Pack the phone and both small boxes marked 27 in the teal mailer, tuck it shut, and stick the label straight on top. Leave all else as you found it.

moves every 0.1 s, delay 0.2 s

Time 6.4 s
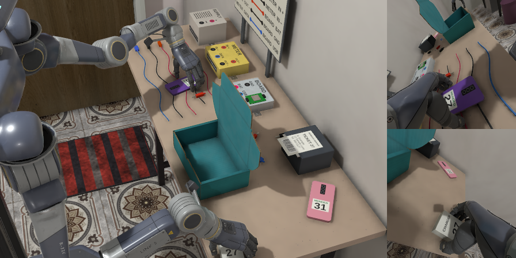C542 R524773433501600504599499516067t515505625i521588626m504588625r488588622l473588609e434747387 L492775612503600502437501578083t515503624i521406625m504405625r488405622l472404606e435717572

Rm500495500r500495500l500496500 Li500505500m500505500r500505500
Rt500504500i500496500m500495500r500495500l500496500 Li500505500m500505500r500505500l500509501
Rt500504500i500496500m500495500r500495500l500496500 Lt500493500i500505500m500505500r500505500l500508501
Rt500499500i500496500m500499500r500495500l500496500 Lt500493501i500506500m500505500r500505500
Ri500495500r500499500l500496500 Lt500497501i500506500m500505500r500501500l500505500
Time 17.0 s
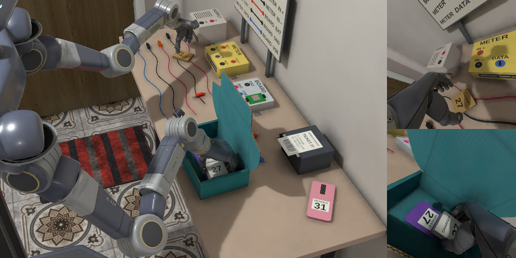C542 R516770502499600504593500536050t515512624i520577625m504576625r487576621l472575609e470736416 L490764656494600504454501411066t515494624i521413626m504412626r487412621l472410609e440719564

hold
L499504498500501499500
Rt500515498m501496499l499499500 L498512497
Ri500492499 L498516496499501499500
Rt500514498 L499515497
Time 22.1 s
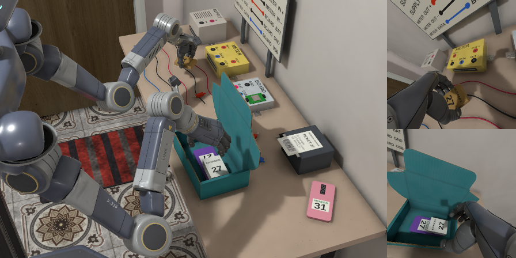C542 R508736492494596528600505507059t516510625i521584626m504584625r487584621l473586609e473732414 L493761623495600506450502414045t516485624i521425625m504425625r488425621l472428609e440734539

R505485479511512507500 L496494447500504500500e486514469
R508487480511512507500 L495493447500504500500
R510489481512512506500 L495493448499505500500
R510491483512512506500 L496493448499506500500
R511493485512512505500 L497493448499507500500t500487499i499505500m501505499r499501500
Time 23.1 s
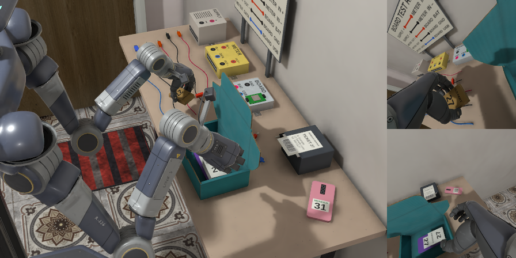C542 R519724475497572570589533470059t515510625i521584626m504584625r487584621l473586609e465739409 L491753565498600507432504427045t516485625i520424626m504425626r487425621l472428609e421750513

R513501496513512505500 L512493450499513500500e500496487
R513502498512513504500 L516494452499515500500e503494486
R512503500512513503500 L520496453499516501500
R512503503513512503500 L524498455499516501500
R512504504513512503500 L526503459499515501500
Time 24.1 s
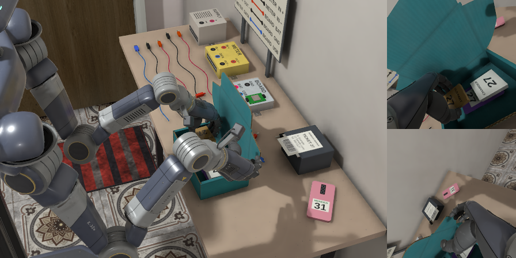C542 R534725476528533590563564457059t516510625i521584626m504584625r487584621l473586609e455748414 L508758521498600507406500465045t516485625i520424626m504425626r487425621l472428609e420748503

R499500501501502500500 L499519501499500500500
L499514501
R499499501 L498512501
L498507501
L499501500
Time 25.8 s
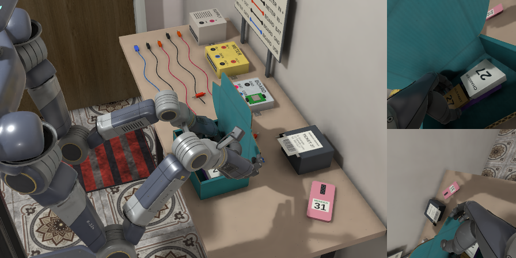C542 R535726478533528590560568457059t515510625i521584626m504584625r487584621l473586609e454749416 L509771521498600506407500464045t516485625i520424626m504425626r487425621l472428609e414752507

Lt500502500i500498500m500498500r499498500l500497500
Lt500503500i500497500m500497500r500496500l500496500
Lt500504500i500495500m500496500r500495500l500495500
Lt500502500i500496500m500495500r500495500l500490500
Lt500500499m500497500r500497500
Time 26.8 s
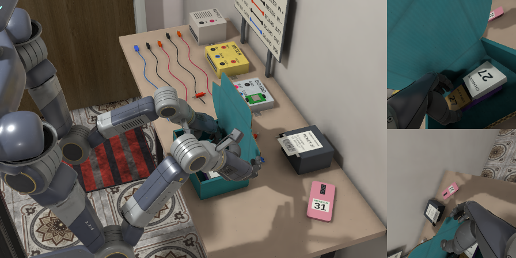C542 R534726475533528590560568457059t515510625i521584626m504584625r487584621l473586609e453749416 L508766522498600506406500465055t515489625i520418626m504419626r487418621l472416609e415751506

R503498510 L485481509488499492500i501501500
R504499516 L482490511487499490500
R502499512 L481494511486498488500
L480495510486498488500
L479495509486497488500
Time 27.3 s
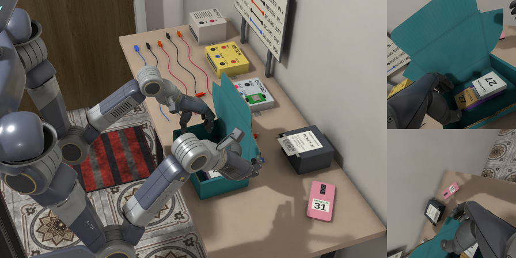C542 R535726477533528590560568457059t515510625i521584626m504584625r487584621l473586609e453749416 L502754525513598488408507462054t515488624i521419626m504419626r488418621l472416609e413752507

L479496508486496488500
L479497508486496488500
L479497508486495488500
L480497507486494489500
L480496505486494489500
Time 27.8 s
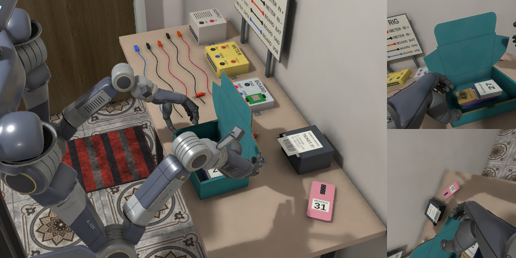C542 R535726478533528590560568457059t515510625i521584626m504584625r487584621l473586609e454749417 L492752529536586465413517453054t515488624i521419626m504419626r488418621l472416609e393759517

L480496504487493489500
L481497504487492490500
L482496504486492491500
L483496503486491491500
R499500500 L484495501486490492500
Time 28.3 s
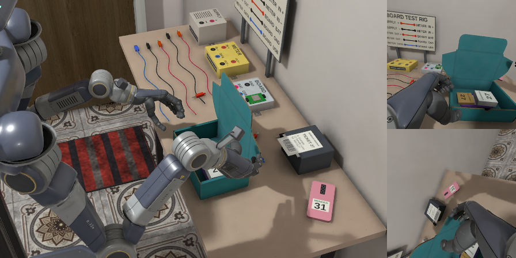C542 R535726478533528590560568457059t515510625i521584626m504584625r487584621l473586609e454749417 L483749531557566451425519437054t515488624i521419626m504419626r488418621l472416609e364756534

L485494501486490493500
L488493501486490495500
L490494501486489496500
L493493501486488497500
L496491502486489498500
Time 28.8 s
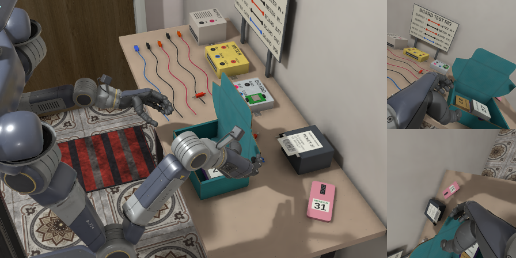C542 R535726478533528590560568457059t515510625i521584626m504584625r487584621l473586609e454749417 L476745532574544449440508420054t515488624i521419626m504419626r488418621l472416609e347748533

L499490503486489500500
L503489503485489501500
L507488505485490503500
L512487507485491504500
L518487510485491505500
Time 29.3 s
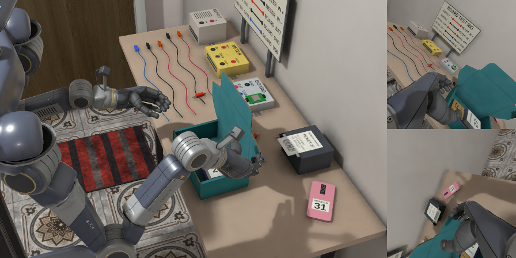C542 R535726478533528590560568457059t515510625i521584626m504584625r487584621l473586609e454749417 L476740534585530457459485410054t515488624i521419626m504419626r488418621l472416609e348749521

L522486512485492507500
L527485515484495508500
R499499500 L533485518484496508500
L537484522484498508500
L539484524485500508500
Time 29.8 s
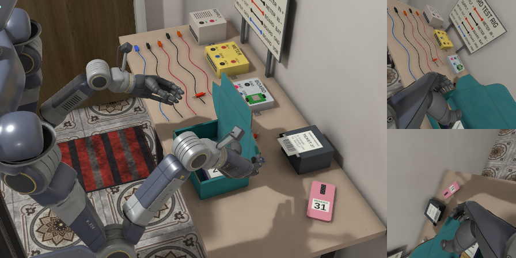C542 R535726478533528590560568457059t515510625i521584626m504584625r487584621l473586609e454749417 L489732541587528460476454414054t515488624i521419626m504419626r488418621l472416609e377759523

L534486522487500506500
L525489517490500504500
L513494509494500502500
hold
hold
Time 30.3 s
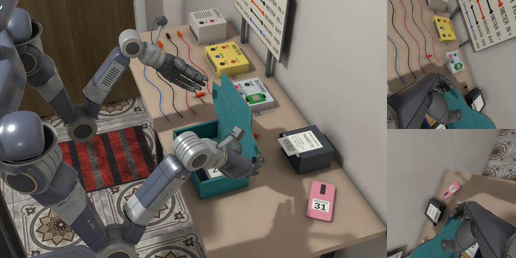C542 R535726478533528590560568457059t515510625i521584626m504584625r487584621l473586609e454749417 L506726551585528454483434427054t515488624i521419626m504419626r488418621l472416609e412754533

hold
L499499500
hold
Lt504498500i500496500m500499500
Lt525485500i502480498m500487502r499495501l500499500
Lt548462489i507455487m500463499r497476499l496491498
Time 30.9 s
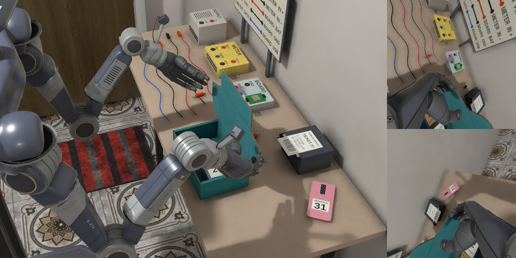C542 R535726478533528590560568457059t515510625i521584626m504584625r487584621l473586609e454749417 L507725552585527454483432429054t515488624i521419626m504419626r488418621l472416609e414753533

Lt549440471i511447475m501441486r494456491l489481493
Lt531441465i510461476m502441472r492449481l482467480
Lt509458471i506480482m502465478r492458474l483470477
Lt499478484i503489488m501483483l489480481
Lt497492495m500493492r498490488l495492490
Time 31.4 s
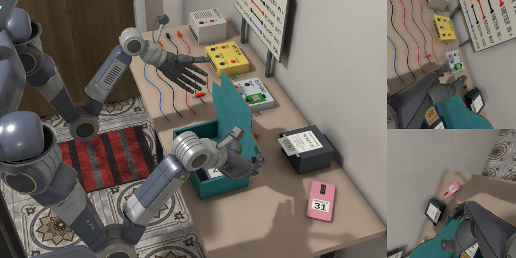C542 R535726478533528590560568457059t515510625i521584626m504584625r487584621l473586609e454749417 L507725552585527454483432428054t572427596i532362603m505354609r481368610l458390598e414753533

Lt498497498l498497495
Rt501501500i501502500
Rt519506500i503517498m500509501r500503500l499501500
Rt543533492i507537490m500531500r498516500l496507498
Rt552558476i510548479m501556488r495536495l490518493
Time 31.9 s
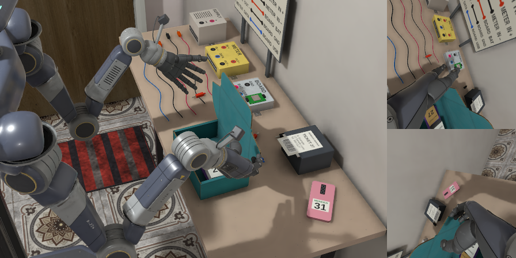C542 R535726478533528590560568457060t516510625i521585626m504584625r487584621l473586609e454749417 L507725552585527454483432428049t569413586i534354593m506343597r477354596l451378585e414753533

Rt534570463i511544471m501557477r492550482l483530481
Rt513551467m501541473r492543477l483529477
Ri504513486m501520481l488518482
Rt496509494r497513486l494508489
Rl497504494
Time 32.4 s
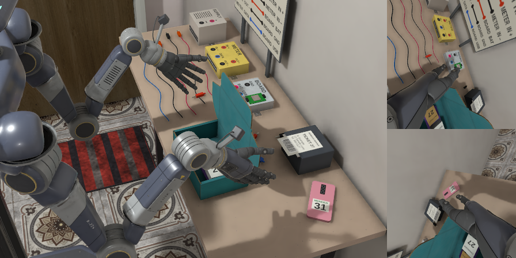C542 R535726478533528590560568457050t572583590i534643597m505652604r479639604l455618590e454749417 L507725552585527454483432428049t569413586i534354593m506343597r478354596l451379585e414753533

R504501502 L505501501
R517505508e510494499 L518505505
R530509514e517489501 L531509509
R538511517 L540512512
R541512519 L544513513
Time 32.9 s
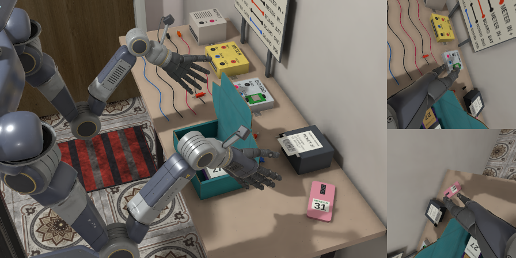C542 R540727480533528590560568457049t569587587i535646593m506657598r477648594l450624581e456748417 L512727553585527454483432429049t569413586i534354593m506343597r478354596l451379585e416753534

R540512519 L543512512
R533510519 L537509508
R519506519 L526506498
R505502518 L515503490
R495500513 L504500487
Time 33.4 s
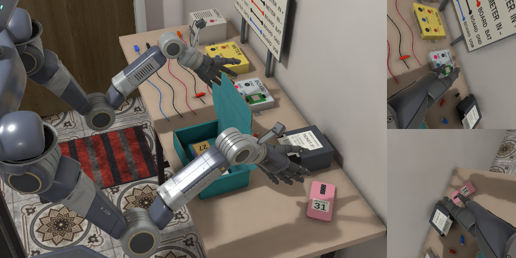C542 R561734491532528590560568458049t569587587i535646593m506657598r477648594l450624581e467740422 L535733559584527454483432429049t569413586i534354593m506343597r478354596l451379585e426746537

R489499508 L497499487
R487499505 L494499488
R487500503e496503497 L493499490
R487500502 L491500491
R485499501 L489500490
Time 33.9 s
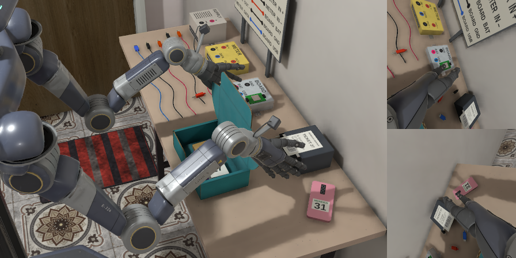C542 R558734496533528590560568457049t569587587i535646593m506657598r477648594l450624581e467740424 L536734552585527454483432428049t569413586i534354593m506343597r478354596l451379585e427746535

R483499503 L489499487
R481499505 L489499484
R480499509 L490499480l499497496
R479499512l500499501 L493500477
R481500515 L496501476l499497495
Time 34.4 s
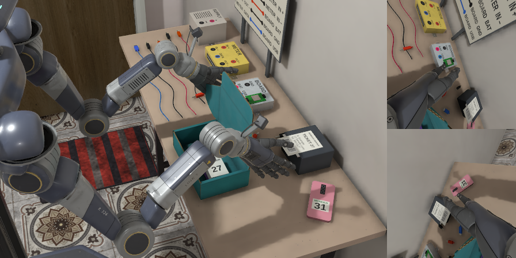C542 R550734496532528590561567457049t569587587i535646593m506657598r477648594l450624581e463743423 L530734547584528454483433428049t569413586i534354593m506343597r478354596l451379585e423749533

R483501518l501500500 L499501476l500498497
R486501520 L503501477
R490501519 L505500480
R494500515 L505500485
R496500510 L504500490
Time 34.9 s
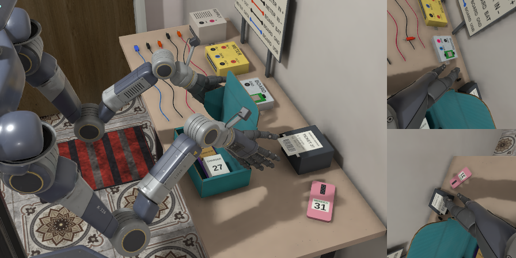C542 R541734505532528590560567457049t569587587i535646593m506657598r477648594l451624582e460745426 L529734535584528454483432428049t569413586i534354593m506343597r478354596l451376582e421750529

L502499494
R497500504l499499501 Ll499500499
Ll499501499
Rl499498502 Lt500501502l499501499
Ll499500498
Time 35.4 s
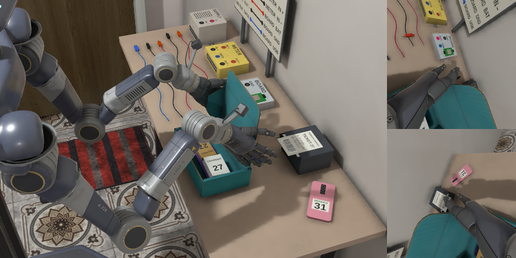C542 R540734507533528590560568457048t569588586i535646593m506657598r477648594l451625580e460745428 L530734532585528454484432428048t569412586i534354593m506343597r478354596l451375580e422750528

Ll499500497
Rl499498503 Ll499499496
Ll499499496e501500492
Rl499498503 Lt499501501l499499496e502500486
Rt500499502 Ll499499496e502500484
Rl499497503 Lt499501501l499499496e502499484
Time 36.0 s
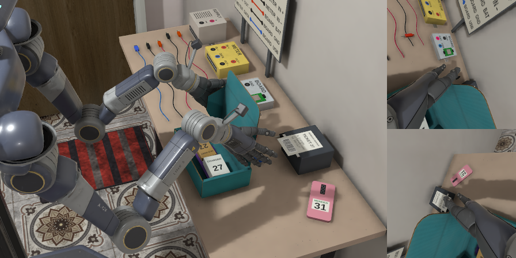C542 R540734507533528590560567457048t569588586i535646593m506657598r477648594l451625581e460745428 L530734532585528454483432428049t570412587i534354593m506343597r478354596l450375580e422750527

R497500504501499498500 L500500495501500498500l499499496e499500485
R493500502503499494500t500499501 L496500494502500494500l499499495e488505491
R488500500505500490500 L491500492504500490500
R484501499506500487500t500499501 L487500491506500486500l500500498
R482501498507499484500 L485501490506500484500t500501502l501502504
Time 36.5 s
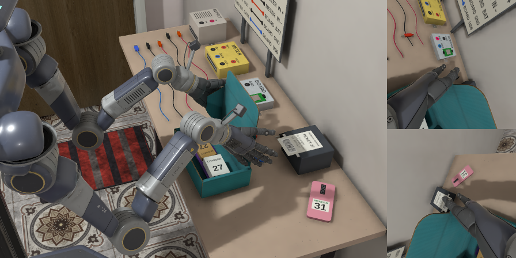C542 R540734507534526590563565458050t570587587i535646593m506657598r477648594l450624581e458746427 L530734532586525455481434427048t568412586i534354593m506343597r478354596l450373578e420751520

R482502498508499483500t499499501l500498503 L485502490507500483500l501502506
R482503498508499483500 L485503490507501483500t500501502
R481504499507498483500t498500501l501498504 L485504490507502483500l501502503
R481505499506496483500 L485506489508504484500
R480506500504494483500 L485508489509505485500t500502502l501502503
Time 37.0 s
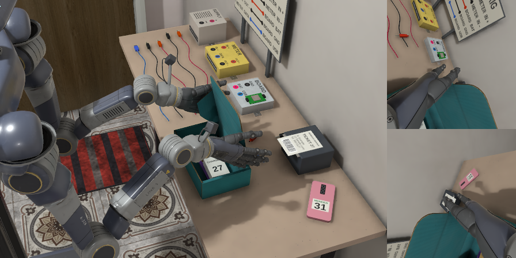C542 R532734504538506592579550465049t569587587i535646593m506657598r477648594l450624581e438756423 L522733529590505456464451421049t569413587i534354593m506343597r478354596l450375579e399758521

R481507500503493483500l501499502 L486508489508506486500
R484506501503494486500l501499502e480502494 L489507490507506488500l500502503
R487505502502496489500e489501493 L493506490506504491500
R488505503502496490500l501499502e493500491 L494506490506504492500t499501502
R489504503500497491500e498499489 L495506490506504494500l500502503
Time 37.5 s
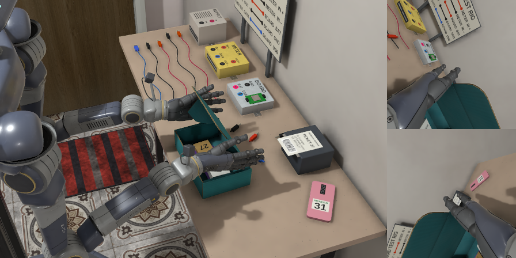C542 R523737501528490595593526475048t568589586i535646593m506657598r477648594l450624582e421759420 L513736526585489448447474419049t570413587i534354593m506343597r477354596l451375581e382759524

R490504503498497493500e503497487 L497506492506504497500
R490505504496496494500t502496503e506496484 L498506493506504498500t499503503l500503504
R490505505495496494500e511495481 L498506493506505499500
R490505505495495495500t503495504e515493477 L498506494506505499500t499503503
R489508505493494494500l500499500 L498508493509505500500
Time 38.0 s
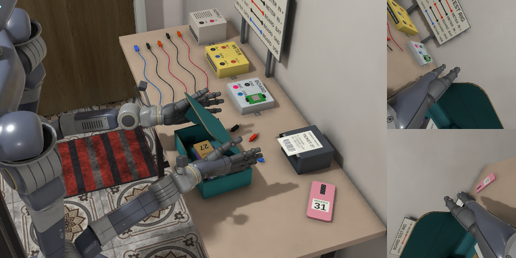C542 R521739500522487597597513480047t567590585i535646593m506657598r477648594l451624582e422758412 L510739524581487442441487420048t569412586i534354593m506343597r477354596l451376582e378759526

R488511504489492492500t502495504l500501499 L496511493513507501500
R488512504486491491500 L495512492516509501500l499500500
R488513504485491490500t501495504l499502497 L494512491517510501500t501504504l500499498
R487514504485491490500e530473476 L494513491518509502500e500500503
R488515504485492489500t502493505e522478484 L494515491519508502500e500500504
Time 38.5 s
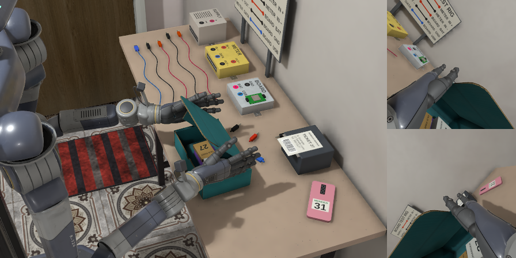C542 R518743498510499599600500490047t568589585i535646593m506657598r477648594l451623584e437748390 L507743524574498433433501426048t567411586i534354593m506343597r477353595l451378584e376758528

R488516504484493488500e512488492 L494516490519507502500t501505504l500498497e500500501
R488517504483494488500t503493505e504495497 L495517490519506502500
R490517503484495487500 L495516492520506501500t503505503
R490517503484495487500 L495517492521506502500t502504503
R490517503483495488500t503495503 L495517492520505502500
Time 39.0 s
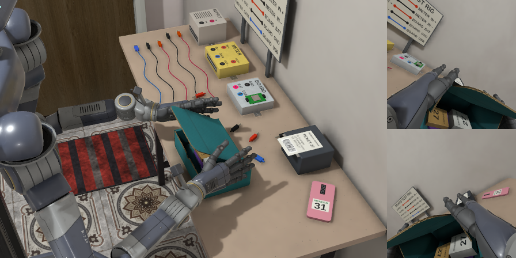C542 R514750495500520598598483504049t567588587i535646593m506657598r477648593l451623584e452732378 L503749524566519427425518437049t567412587i534354593m506343597r477353595l451379585e375758529

R491517503483495488500t503496503 L495516492520505502500t503504502
R493517502483495488500 L496517494520505503500
R499515495484496489500t502499500 L495515503519504502500
R499513493485496489500 L494513504518505502500t503501500
R499511494487495490500t498502498 L495512504517505502500
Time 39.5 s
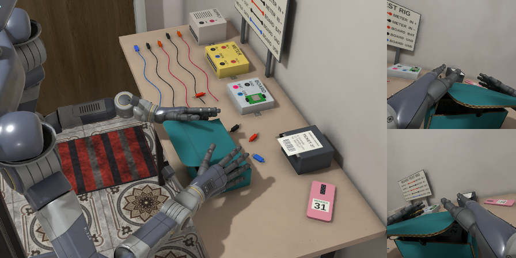C542 R511760493497548588590464523054t571582591i535646593m506657598r477648593l451623584e455727376 L499760523557547433418536456053t569416590i534354593m506343597r477353595l451378585e374758529

R503497495490496493500t499503498 L498499508512503501500t502499498
R509474497t498503497 L503477515506501500500
R514457498498500499500t498503498 L505467519500499500500
R516451498497501499500t498503498 L503470520496496500500t497496498
R518455500494503497500e505499503 L498482516494492498500
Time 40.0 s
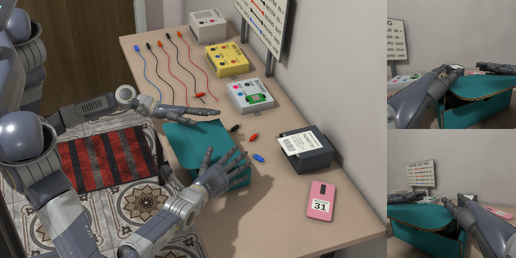C542 R513760490500565576583457537052t571585589i535646593m506657598r477648593l451623583e457722374 L498760528551564443414544472053t572416588i534354593m506343597r477353595l451378585e380759524

R521466502489505494500e502517514 L492496509492488497500t497497499
R519475506486507493500e506522523 L487503504490487496500e447493544
R513481510485510493500e512519528 L486505502489486495500
R505484515485511495500e519512532 L487506501489486496500i499504505m500505507r500503504l500502502
R495485522484511498500e528501537 L488506500489487496500
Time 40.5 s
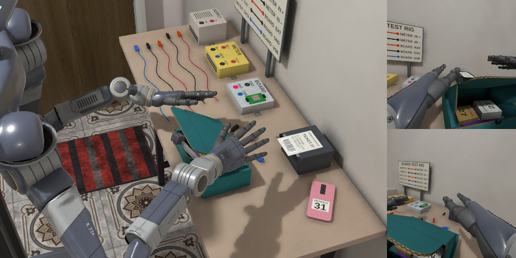C542 R524739490509576565582457538049t569588587i535646593m506657598r477648593l451623583e462722378 L497753534563555445422542453049t569412587i534354593m506343597r477353595l451378585e373758530

R487486528484510501500e536488543 L490504498488488496500l500501501
R481485532485509504500e540476550 L492503498487488497500i500504504m500502502l500500499
R478485533485507507500e538468554 L496501498486489498500i500504504m500501501r500501501l500499499
R479486533485505510500e532465556 L501500498485490499500i500505505
R483487530485502511500 L507499499484493500500i499505505m500499499r500502502l500499499
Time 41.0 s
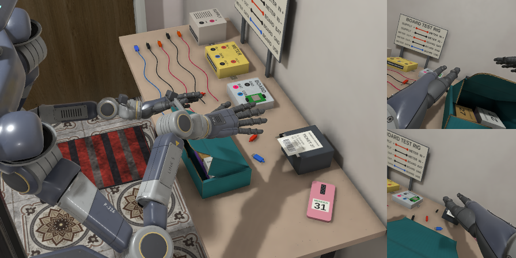C542 R521732502520591537589467533049t569588587i535646593m506657598r477648593l451623583e478720400 L492755535579539452440533427044t569412587i533358599m506349605r478356599l452382589e359754530

R488487527485501512500 L515497501483495501500i499505505m500499499r500503503l500500499
R492488524486500513500 L523496504483497502500i499505504m500500499r500504503
R496490520487499513500 L531495507484500504500i499505504r501504504
R499493515488498511500 L539495508484504505500i499505504m500502501r501505505l500499498
R500496510490498509500 L544495510484506505500i499508506m500506505r501506506l500499498
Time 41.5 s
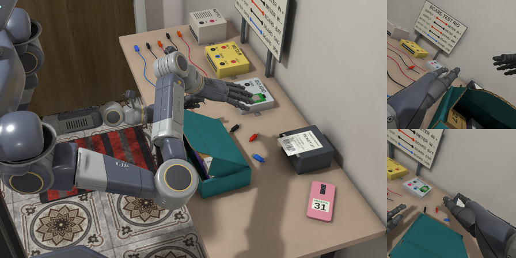C542 R513725516503599512594493533049t569588587i535646593m506657598r477648593l451623583e489702429 L497754535585526454450511414040t569412587i533365606m506350606r478359602l452383591e367757517

R500499505494498506500 L547496510486508505500i499508505m500507507l499495494
R499499501498499503500 L549497511488509505500i499509505m500507507r500504503
R499499499 L544497510489508505500i499510505m500507506r500504502e552491524
L535498509491507504500i499511505r501505503l499496495
L523499505495505503500i499511505m500506504r501508505l499496495
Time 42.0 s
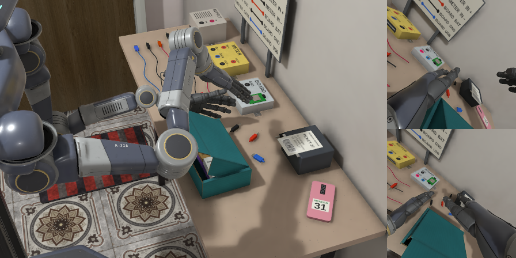C542 R512723522485599494592516536049t569588587i535646593m506657598r477648593l451623583e489695441 L523752540576517437441479422030t569412587i531377614m506357613r479367609l453383590e395758531

L509499503i498511504m500509505r502512507l499496495
Li498511503m500510506r501512506l499496495
Li498510502m500511506r501512505l499497495
Li499511502m500512505r501512505l499497496
Li499512501m500511504r502513505l499497496
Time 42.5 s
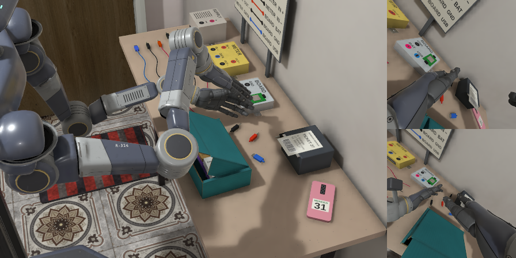C542 R512723522485599494592516536049t569588587i535646593m506657598r477648593l451623583e489695441 L534751543570515430436469429017t569412587i529392620m506367620r480379616l452380587e408755537

R500500499 Li499512501m500512504r502513504
R501500498 L500500498i498511500m500513504r502511502
Li498512500m500513503r501511501
Li498511499m500512502r501511501
Li499511499m500512501r501512501
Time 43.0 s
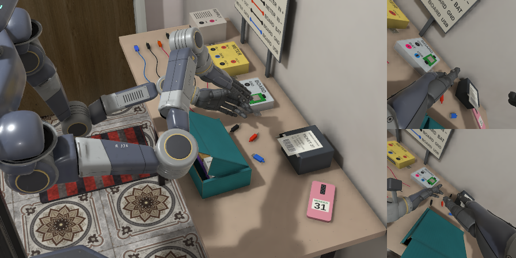C542 R513723522485599494592516536049t569588587i535646593m506657598r477648593l451623583e489695441 L534751543570515431437469429000t569412587i527412623m505387628r483400623l451376582e408755537

Li499511498m500513501r502512500
Rl500501498 Li499511497m500513500r501512499
Rt504490507i497496506m500498503 Li499510497m500513500r501511499
Rt504466522i493488514m499487513r502494507l501500500 Li499510496m500513499r501512498
Rt485434535i489473524m498474521r506485515l507496506 Li499507497m500513498r502512498
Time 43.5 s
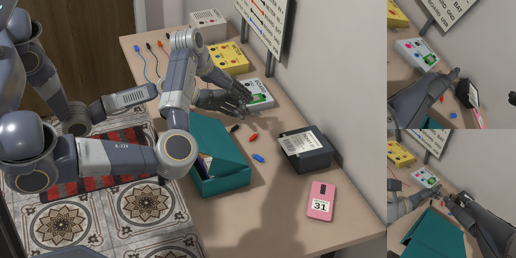C542 R513723522485599495592516535049t569588587i535646593m506657598r477648593l451623583e489695441 L534752543570515431437470429000t569412587i524430620m505408630r485418624l451376582e408755537

Rt448413531i489465525m498461523r509471523l511493510 Lm500512498r502511497
Rt446431516m499465515r508471519l516487514 Lm500512497r501511496
Rt460460502i497484508l512491508 Lm500512496r501510496
Rt484484496m500488501r502485506l509495505 Lm500511496
Rt493495498m500495500l504498502 Lt499500500i500501500m500501500r500501500
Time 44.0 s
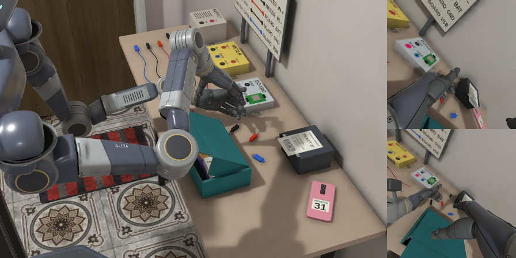C542 R513723522485599494592516536096t533503626i522612622m504619624r485622616l462614595e489695441 L534751543570515431437470429000t569412587i523440616m505427628r487435620l451376582e408755537

Rt497498499m500497500l503496503 Lt499499500m500501500r500501500l500501501
Lt498499499i499502499m500503499r500502499l500502502
Lt498498499i499504499m500507497r501505498l501503503
Lt499499499i499505498m500508497r501506498l501505506
Lt497498499m500506498r501505498l502506507
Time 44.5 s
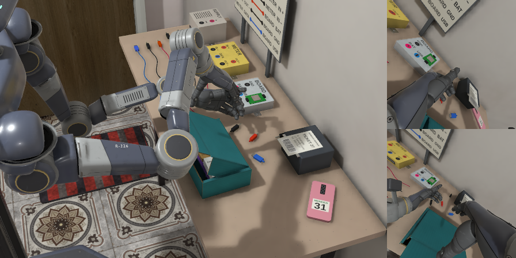C542 R513723522485599494592516536096t516488623i521606624m504607625r487607622l471605602e489695441 L534751543570515431437470429000t568412587i523441616m505436625r488442618l451377583e408755537

Lt497498499m500504498l502506507
Lt497498499m500502499l502505505
Lt496498499l502505505
Lt497498499l501505504
Lt497498499r500499500l501506504
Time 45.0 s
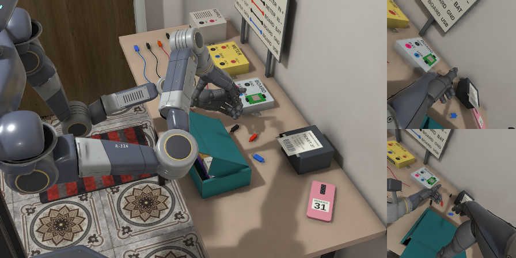C542 R513723522485599494592516536096t516488623i521606624m504606625r487607622l472605602e489695441 L534751543570515431437470429000t564409585i522445614m505444621r489448615l453384591e408755537

Ll501505503
Ll502506504
Ll502507504
Ll502507504
Ll502507504
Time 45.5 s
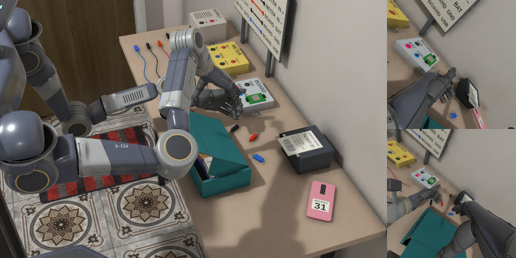C542 R513723522485599494592516536096t516488623i521606624m504606625r487607622l472605602e489695441 L534751543570515431437470429000t560407584i522445614m505445621r489447615l455393598e408755537

Ll502507503
Ll502507503
R497502500 L498500498l502506502
R490509502500500499500 L496503492l502507502
R483516504e499507499 L494505486500499500500l502506502
